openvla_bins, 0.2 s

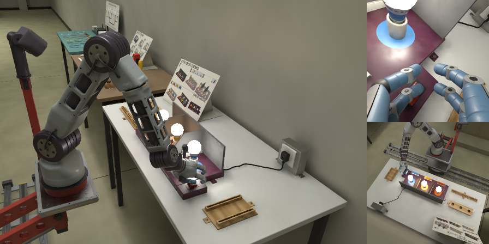R 58 219 1192, 48 41 77, 87 -14 -47, 19, tips 18 -17 146, 18 18 146, -18 18 147, -18 -16 145. Camera 807, 2 -89 -46

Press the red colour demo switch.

128 128 128 128 128 128 41 128 128 128 128 128 128 128 128 128 128 126 129
